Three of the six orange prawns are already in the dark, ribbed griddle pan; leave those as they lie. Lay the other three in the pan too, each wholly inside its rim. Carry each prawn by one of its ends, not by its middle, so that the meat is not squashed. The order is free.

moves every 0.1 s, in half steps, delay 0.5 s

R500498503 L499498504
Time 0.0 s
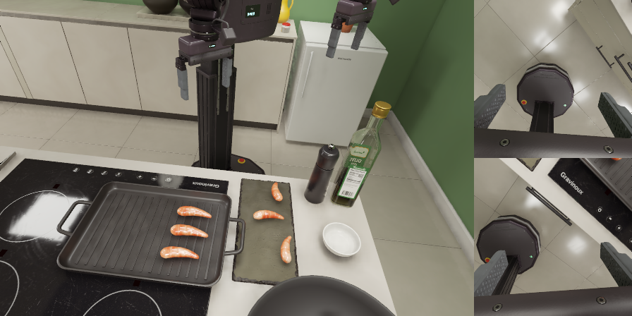C540 R486584408500600500423500436110e432496458 L578569449500600500423500437110e572483532

hold
R496498499498500499500
R489498495496500495500
R485498489497498490500
R479500485497498488500
R475502479495498486500
R475506479493496485500
R477512478493494482500e460546503 L502500504
R481518479494492481500e458556499
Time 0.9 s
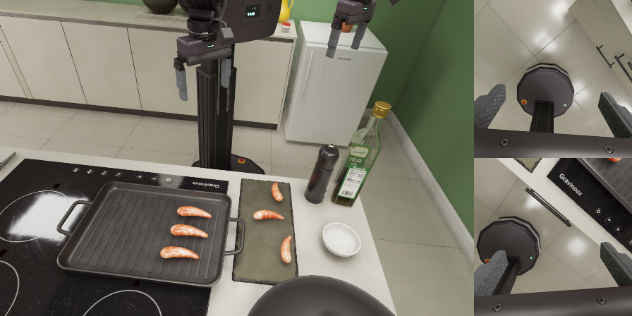C540 R485584406503600499423501436110e429498459 L578569449500600500423500437110e572483532

R488526479493488480500e462562497
R498534479491486481500e468568494
R510538483491482481500e475572489
R523540485491480481500e485572484
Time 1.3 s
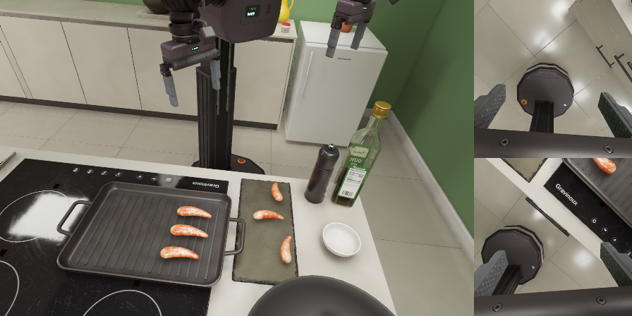C540 R479585401514599495425508434110e419506462 L578569449500600500423500437110e572483532

R537540487490478483500e491576478
R550538490489474485500e500576473
R560536492488472486500e511570468
R568532495487472488500e520562465
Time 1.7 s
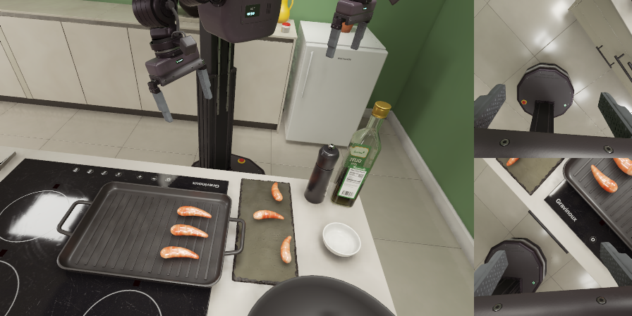C540 R478592395530595493434515426110e412521461 L578569449500600500423500437110e572483532

R572524496484472491500
R572516501485472494500
R566512501486474495500e531536468
R562506501486476495500e530526470
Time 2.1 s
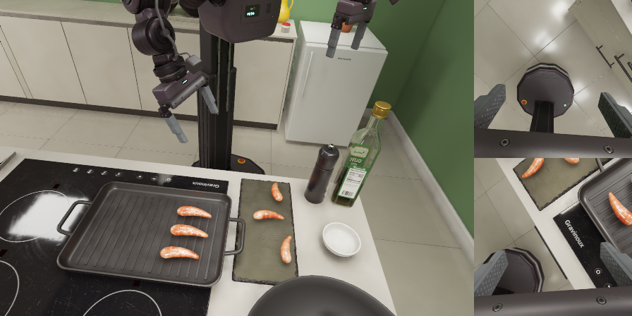C540 R487601392544590493452517414110e412536456 L578569449500600500423500437110e572483533

R553502502488478496500e528520476
R542500504490484497500e524514478
R530498503491488498500e519510484
R519498504494492501500e515508489
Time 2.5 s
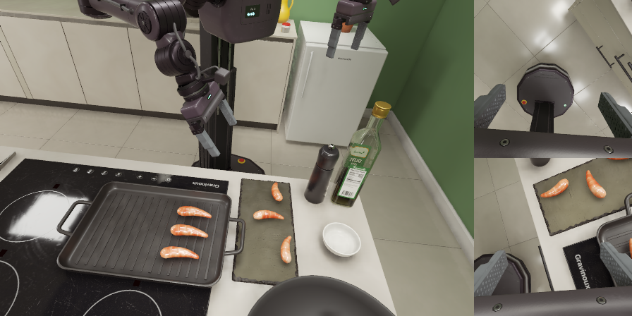C540 R503607391551586494473510404110e417546449 L578569449500600500423500437110e573483532

R508498503e510504493
R502498504 L500498503
hold
hold
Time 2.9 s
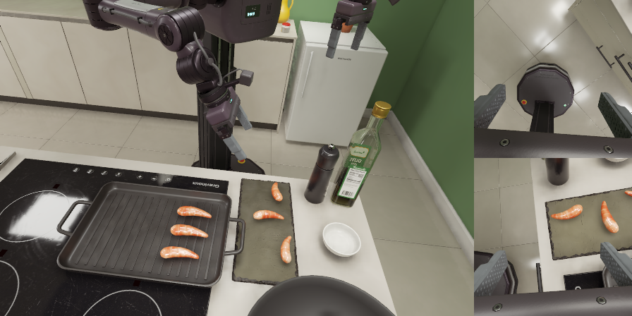C540 R514608390554584495488502401110e422549445 L578569449500600500423500437110e572483533

hold
hold
hold
R501496506
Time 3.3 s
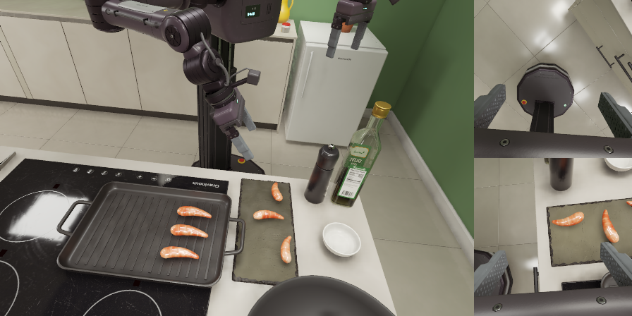C540 R516608390554584495490500400110e423549444 L578569449500600500423500437110e572483533

R500496507
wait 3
R490506483499494504460
R481514461500486510460
R476522445501480513460
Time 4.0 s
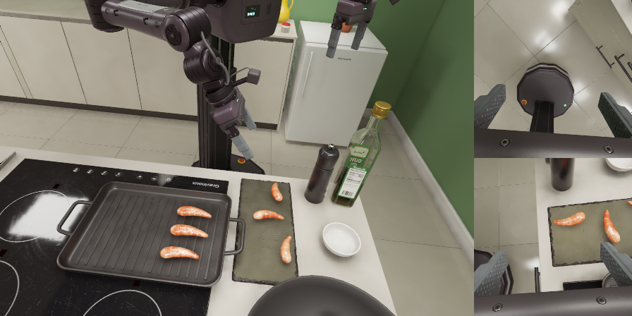C540 R516607391554584495490500400110e423549444 L578569449500600500423500437110e572483532

R475530437500478517500e580510452
R492534437499476519460e601494447
R509534440499476519460e622480448
R527532450496478519461e632472456
R540530462494478518500e643474471
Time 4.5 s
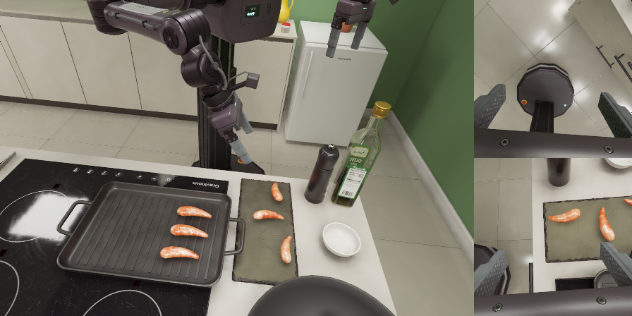C540 R513610385550586499497500400110e430551439 L578569449500600500423500437110e572483532

R537526473495482514500e646486483
R524518481496488509500e630498499
R511516485495494506500e606504508
R508512486495496506500e585506513
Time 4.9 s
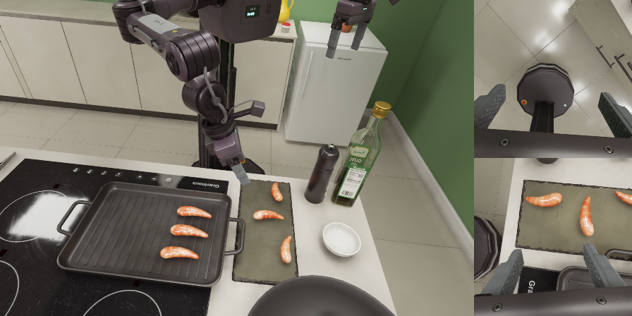C540 R512618370538592507516501401070e454548429 L578569448500600500423500437110e572483533

R507508488496494505500e565510513
R504508488498494503500
R502512491
R500510500
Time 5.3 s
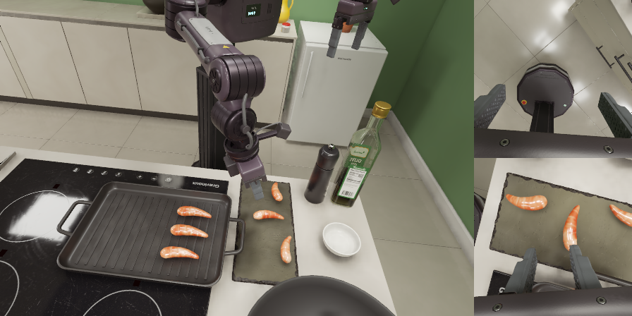C540 R519624363528596509528501404038e480546428 L578569449500600500423500437110e572483533

hold
R497498508
hold
hold
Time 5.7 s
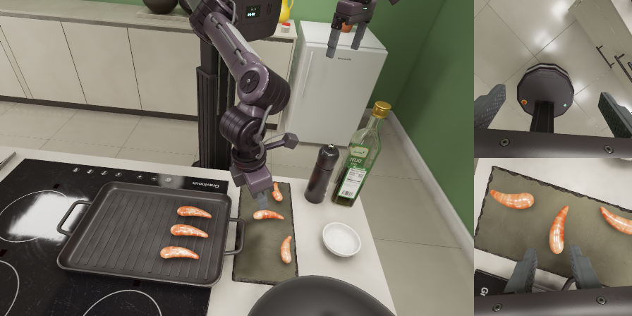C540 R521627359525596508532500405038e490548430 L578569449500600500423500437110e572483533

hold
R499498512
R498498513
hold
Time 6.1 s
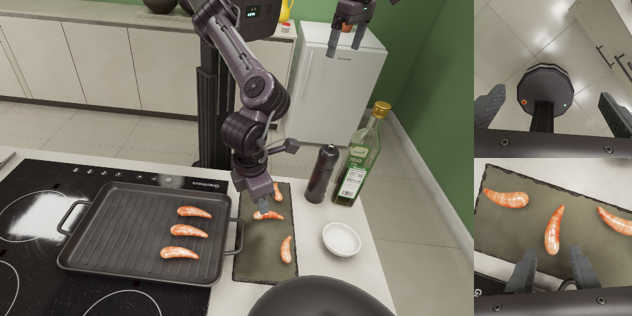C540 R521628358525596508532500405038e490548430 L578569449500600500423500437110e572483533

hold
hold
R498518509
R500538507499500502497
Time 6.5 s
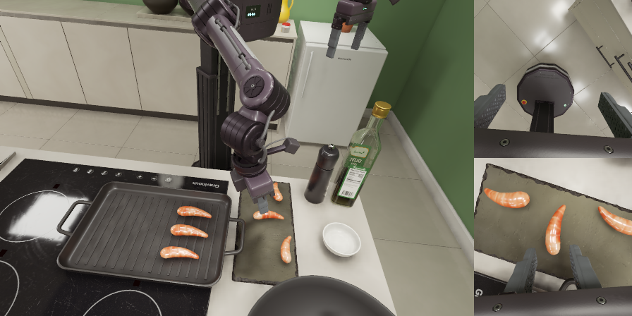C540 R521628358525596508532500405038e490548430 L578569449500600500423500437110e572483533

R500542507
R500538507e499520502
R498528509e493512500
R497516508e498510499
R498508509500500500497e503508500
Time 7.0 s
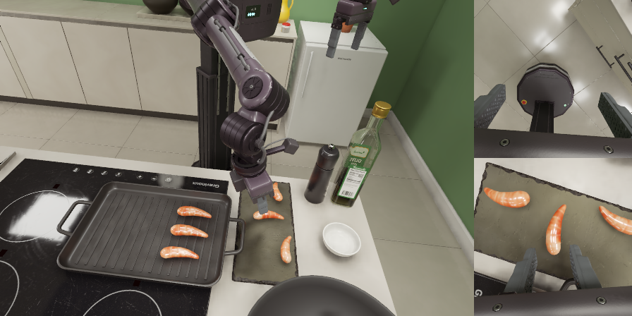C540 R521631359525597508532500405038e490551430 L578569449500600500423500437110e572483533

hold
R500496507498500499497
hold
R497496508500500500497
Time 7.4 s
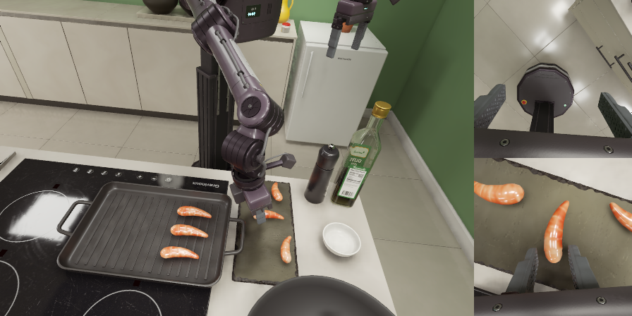C540 R521639359524597508532500405035e489553430 L578569449500600500423500437110e572483533

hold
R498496509500500500497
hold
R500496507500500500497
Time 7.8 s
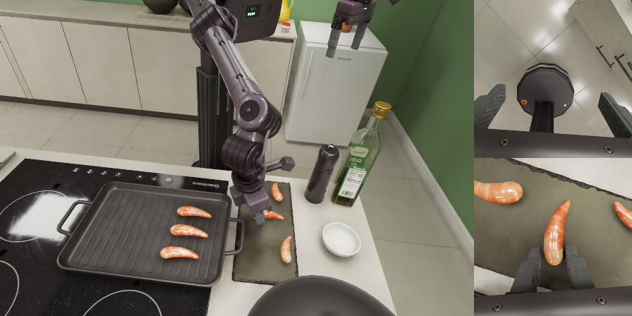C540 R521640359525597508532500405029e488553430 L578569449500600500423500437110e572483533

hold
hold
R498496509
R498486509
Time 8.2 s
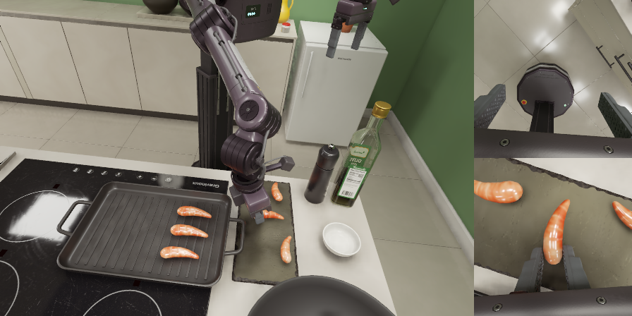C540 R521640359524597509532500405023e488553430 L578569449500600500423500437110e572483533

R498474509
R497464508
R497458508498500499497
R498458509500500500496
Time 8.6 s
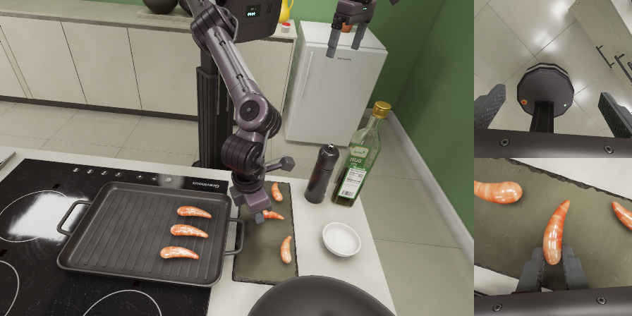C540 R521640359524597509532501405021e489553430 L578569449500600500423500437110e572483533

R498464509500500500508
R500478507
R500492507
hold
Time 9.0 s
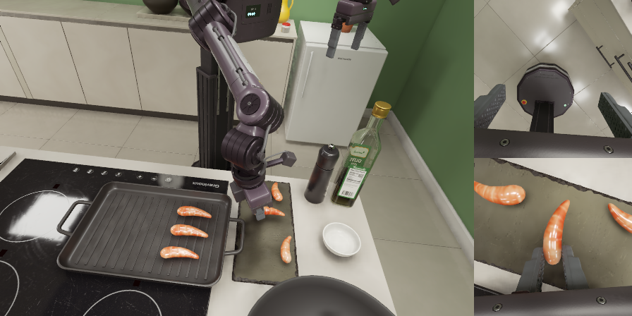C540 R521634359524597509532500405021e487548429 L578569449500600500423500437110e572483533

hold
hold
hold
R478490509
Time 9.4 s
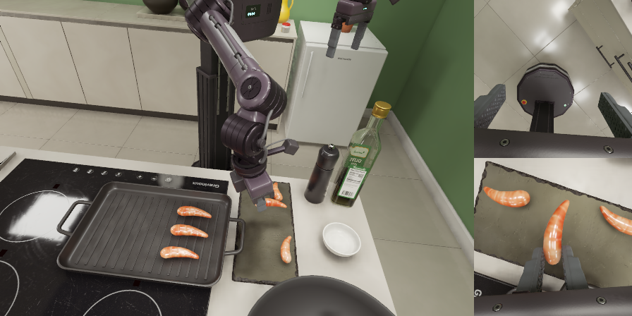C540 R521629359525597509532500405020e486546429 L578569449500600500423500437110e572483533

R456482510
R436482510499502502500
R422488512499500504500
R409492512
R403494511500500503500
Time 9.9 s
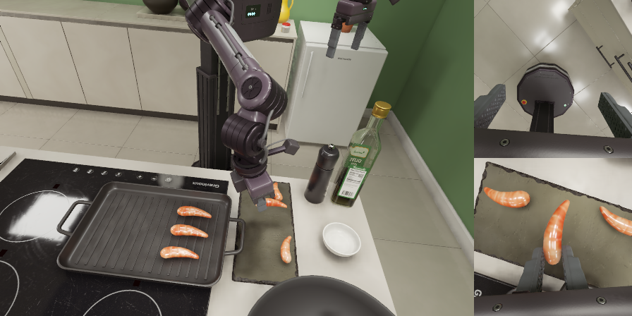C540 R520628359524597508532500405021e485545429 L578569449500600500423500437110e572483533

R400496511499500504500
R402496512
R403496511498500503500
R401496509499502504500
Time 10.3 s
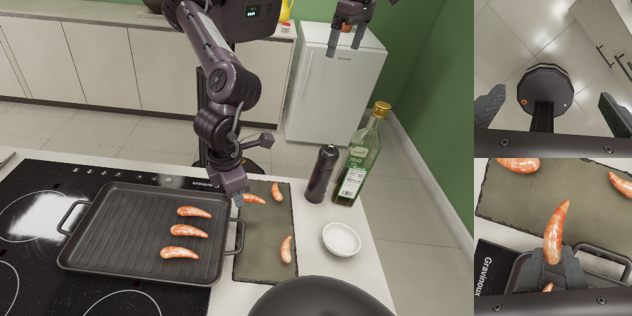C540 R503626359523597508532500405021e470540427 L578569449500600500423500437110e572483533

R400496508499502504500
R401498509
R407500508498500503500
R415508507
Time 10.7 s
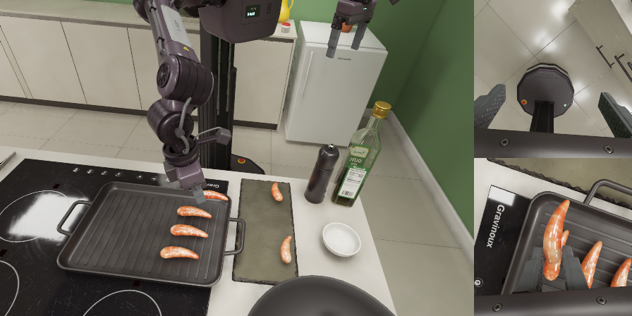C540 R481625360520598507532500405021e455538429 L578569449500600500423500437110e572483533

R435524507499500504500
R460538508
R482542507
R496536505
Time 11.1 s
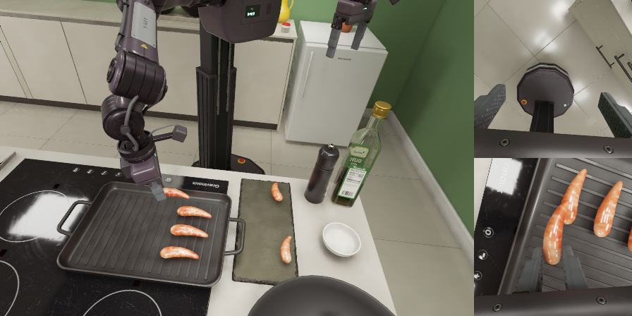C540 R459625361518598506532500405021e447538431 L578569449500600500423500437110e572483533

R501526506
R502518507498500499512
hold
R500500507
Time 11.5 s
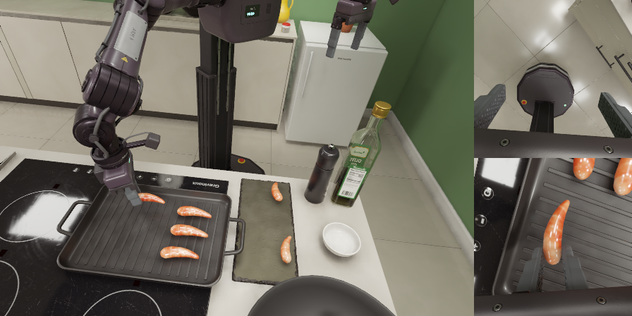C540 R448633361516598506532501405021e447543431 L578569449500600500423500437110e572483533

hold
hold
hold
hold
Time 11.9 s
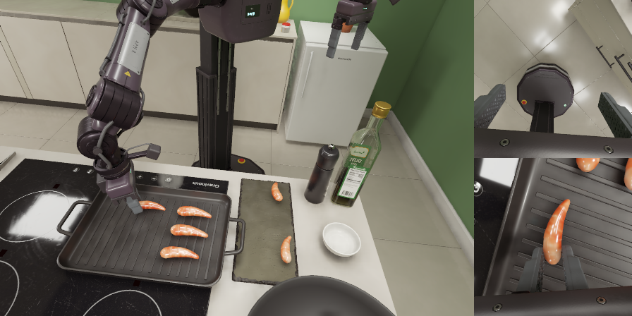C540 R448638361517598506532500405021e447546431 L578569449500600500423500437110e572483533

hold
hold
hold
R502496504
hold
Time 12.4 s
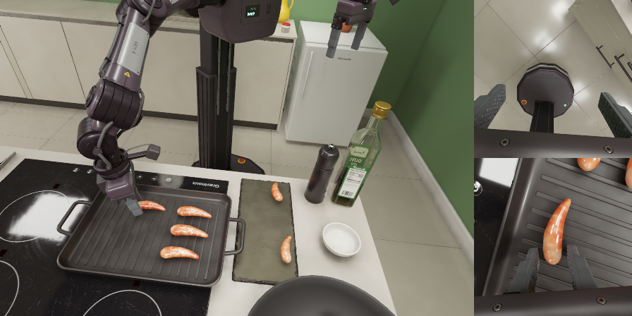C540 R448638361517598506532500405033e447546431 L578569449500600500423500437110e572483533

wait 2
R501478506
R501456506500504500500
R510442507500514500500
R525438511500524497505
R548454516501532496500
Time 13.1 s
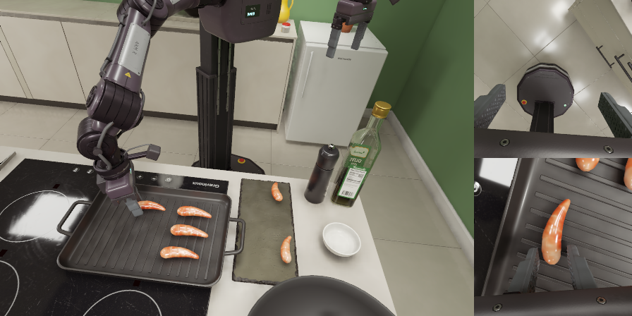C540 R448638361517598506532500405033e448546431 L578569449500600500423500437110e572483533

R567476517502536494500
R578488515502536494500
R579494514501536496500
R579496514499536494500
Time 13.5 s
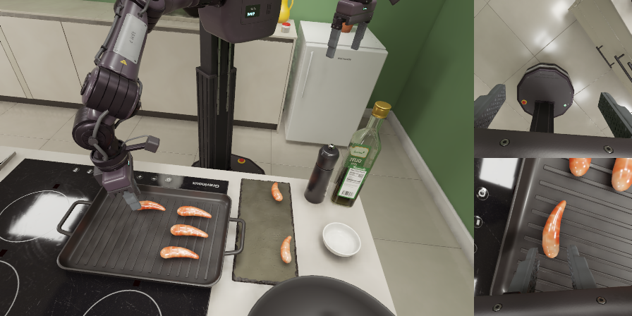C540 R450629360517598504525500403033e443540432 L578569449500600500423500437110e572483533

R577496517499536494500
R577494517499536494500
R577494514499536494500
R578496512498536496500
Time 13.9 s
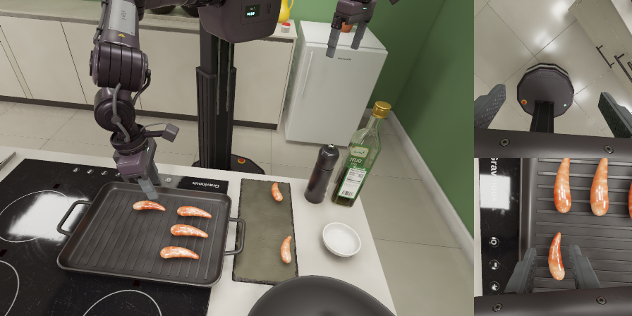C540 R465624363522598500498500400038e436539436 L578569449500600500423500437110e572483533

R578496512496536495500
R577496514496536495500
R577494514496538495500
R577496514496538495500e533498485
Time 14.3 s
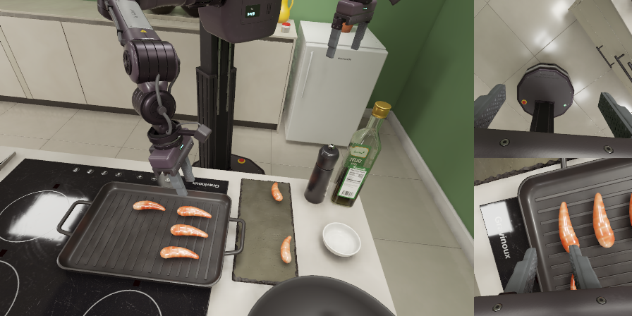C540 R482623365525597492470500405038e434541437 L578569449500600500423500437110e572483533

R575496513498536496500e541498481
R575494513498536496500e550498480
R575496513495536496500
R574498514495536496500
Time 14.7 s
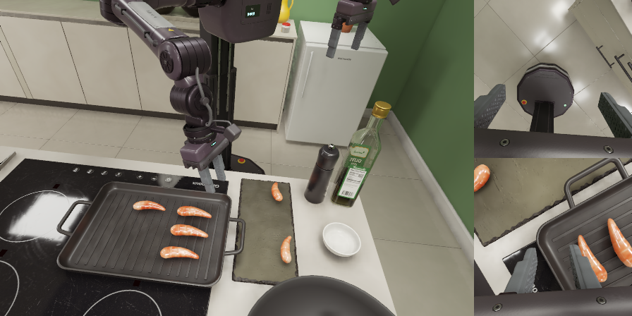C540 R500623368524596483445499417038e436542435 L578569449500600500423500437110e572483533

R571502515495536496500
R563508512495532496500
R552516511497524498500
R538518508498516499500
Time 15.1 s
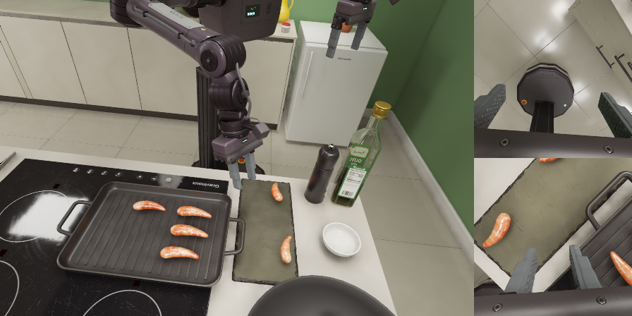C540 R517622370521594475423500436038e445541432 L578569449500600500423500437110e572483533

R527518507
R514508505498502499500
hold
R498498503500500500500
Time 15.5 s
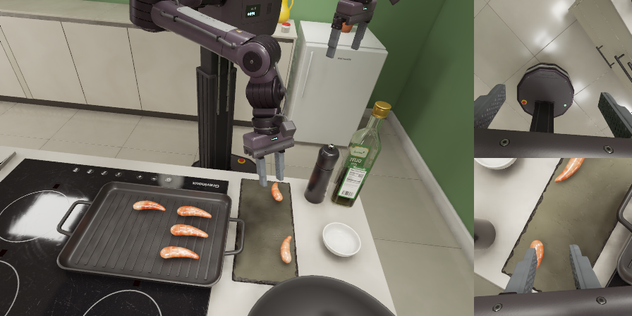C540 R532624372516593467410500457038e457543428 L578569449500600500423500437110e572483533

hold
hold
hold
hold
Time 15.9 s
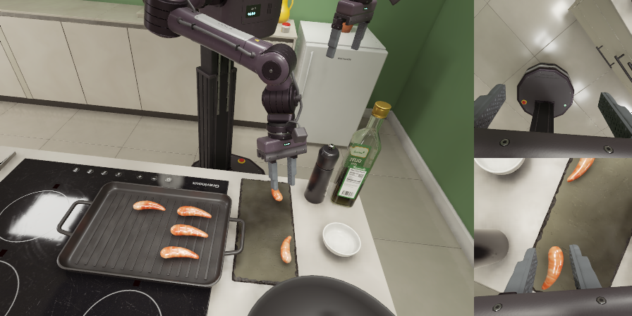C540 R537627373515593465407500462038e461544428 L578569449500600500423500437110e572483533

hold
R499498502
hold
hold
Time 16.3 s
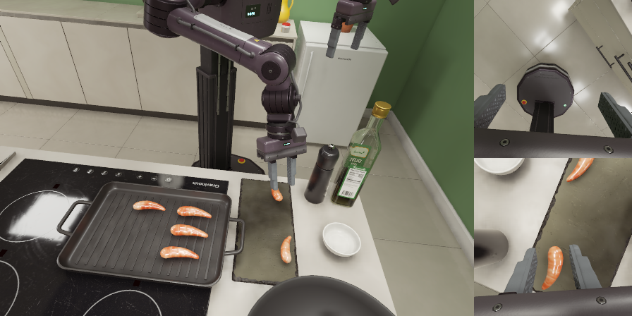C540 R536627373514593466407500462038e461544428 L578569449500600500423500437110e572483533

R500498503
hold
R500508503
R500528503
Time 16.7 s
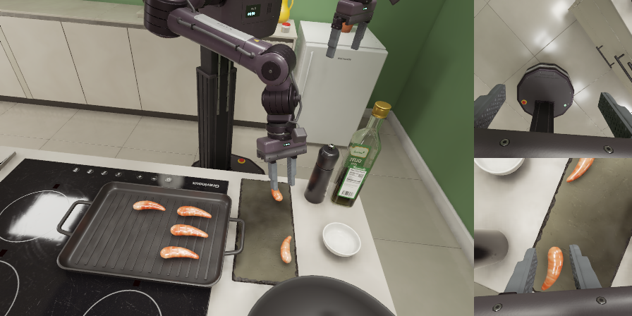C540 R536628372514593466407500462038e461544428 L578569449500600500423500437110e572483533

R498542503500500500497e518512499
R499542502
R500532503
R499522504
R499512504499500502496
hold
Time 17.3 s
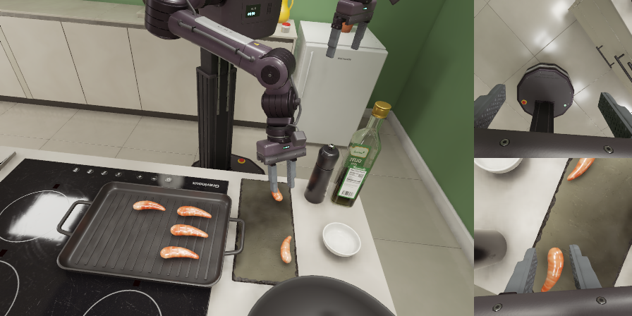C540 R536632372514593466407500462038e463546428 L578569449500600500423500437110e572483533

R499498504500500500497
hold
R500498503500500500497
hold
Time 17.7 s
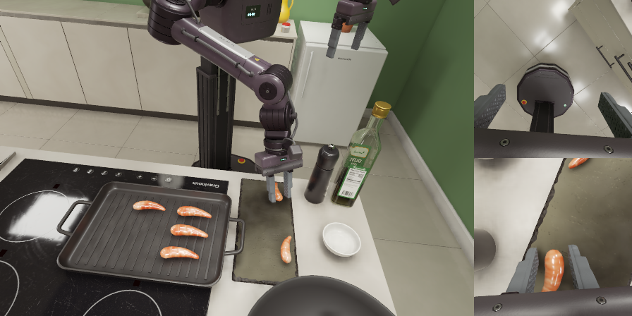C540 R536639372514593466408500462034e464548428 L578569449500600500423500437110e572483533

R500498503500500500497
hold
R499498504498500499497
hold
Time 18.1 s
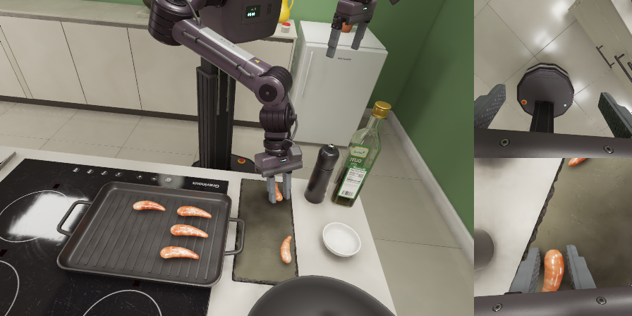C540 R536640372514593466408500462028e464548428 L578569449500600500423500437110e572483533

R498498503500500500497
hold
hold
R500496503
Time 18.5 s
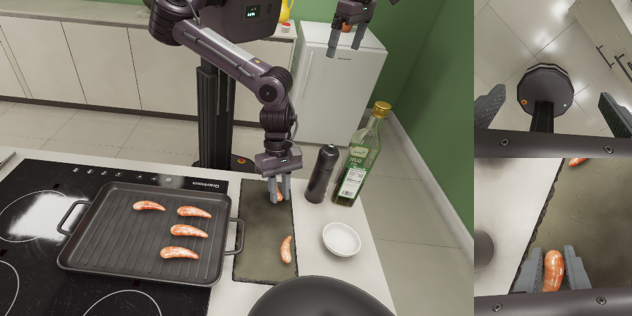C540 R537640372514593466408500462022e464548428 L578569449500600500423500437110e572483533

R500486503
R500474503
R500464503
R500458503
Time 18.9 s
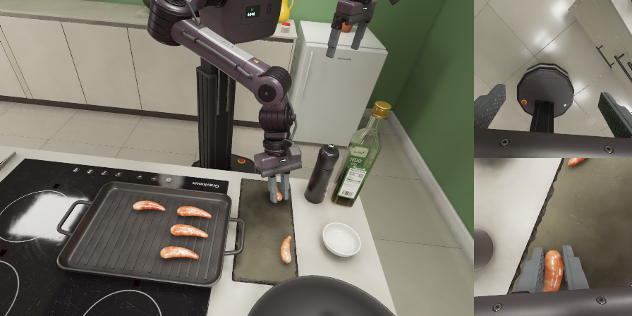C540 R536640372514593465408500462021e463548428 L578569449500600500423500437110e572483533

R500460503
R500466503
R500478503
hold
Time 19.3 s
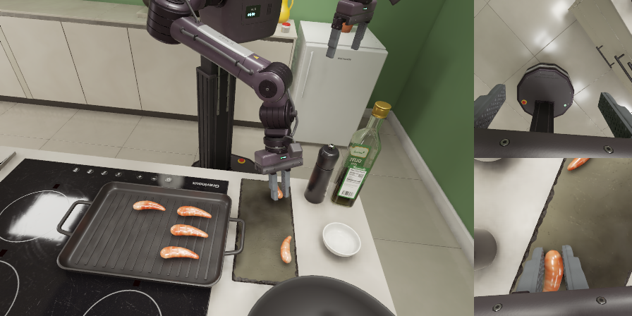C540 R536635372514593465408500462021e463547428 L578569449500600500423500437110e572483533

hold
hold
R480492497500506500500
R457484491500512500500
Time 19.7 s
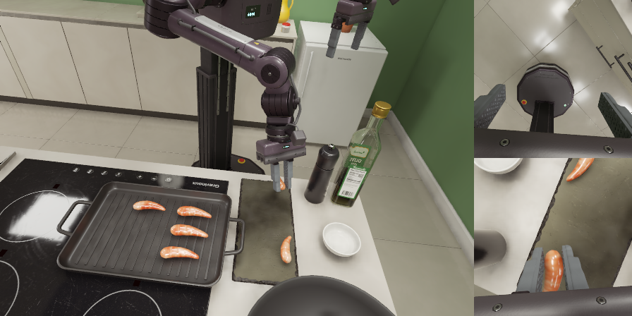C540 R536628372514593465408500462021e462544428 L578569449500600500423500437110e572483533

R439482482500518500500e475488504
R424486479502526501500
R412494475502530501500
R404498472503534500500
R400498471503534500500
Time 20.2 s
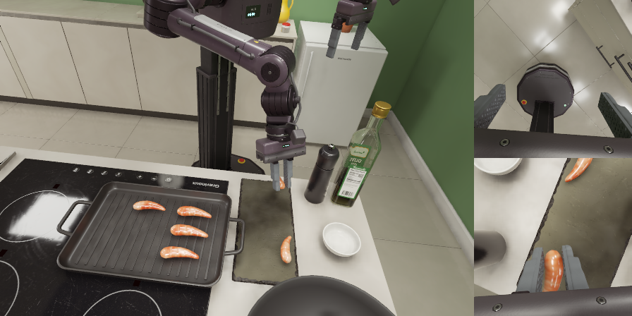C540 R533627371513593465406500465021e458544428 L578569449500600500423500437110e572483533

R401498472502534501500
R401498472502536501500
R404498472502534501500
R404498472502534501500e490498503 Le498506493
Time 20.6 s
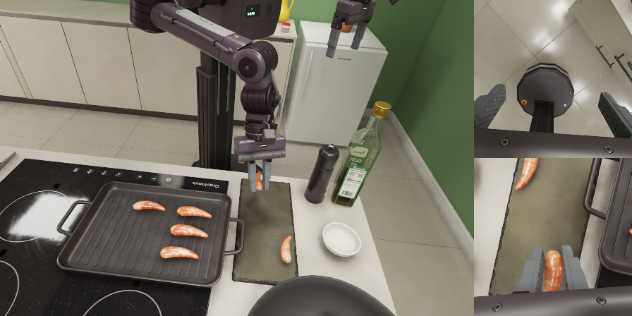C540 R516626365506593464401500484021e450543430 L578569449500600500423500437110e572483533

R403498473503534500500e495496504
R403496473503534500500
R403498473502536501500
R407502474500534500500
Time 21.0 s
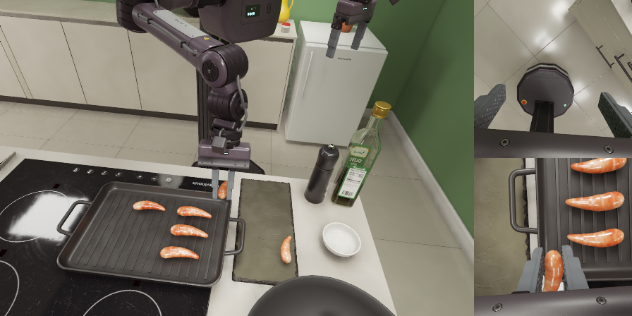C540 R493626358496594466401500512021e443544432 L578569449500600500423500437110e572483533

R412506478501530498500
R430518483501526498500
R453532490500520500500
R476538495499512502500
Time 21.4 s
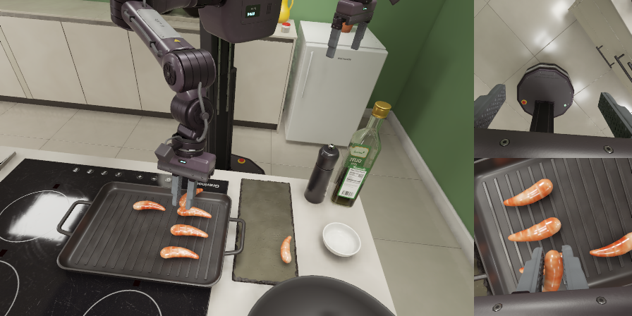C540 R471626351488595470407500538021e441544433 L578569449500600500423500437110e572483533

R492536501499506502500
R501526506
R501516506500502500512
R501506506
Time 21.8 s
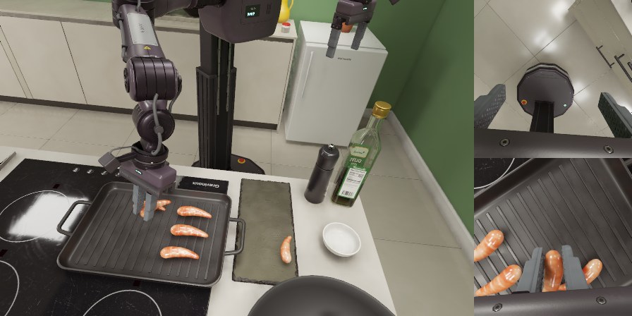C540 R454630346483595475418500557021e444547432 L578569449500600500423500437110e572483533

R501500506
hold
hold
hold
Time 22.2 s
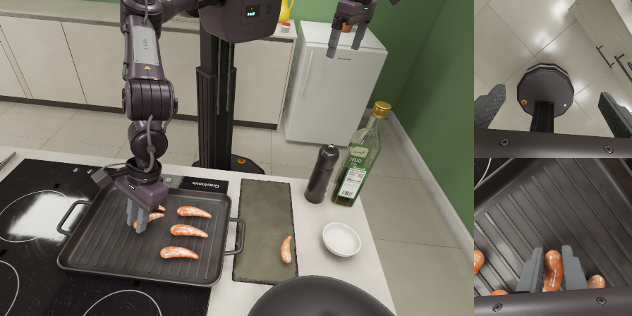C540 R452637345481595476421500561021e447550431 L578569449500600500423500437110e572483533

hold
hold
hold
hold
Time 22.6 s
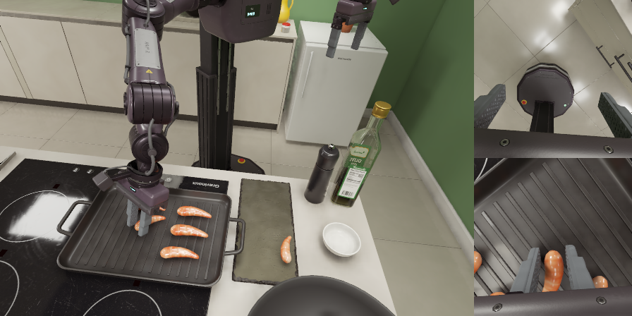C540 R452638345481595476421500561033e447550431 L578569449500600500423500437110e572483533

hold
R500496507
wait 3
R502478507500498500500
R506458509
R518442509496492502500
R536436504493484502505e490472503 Le497506490
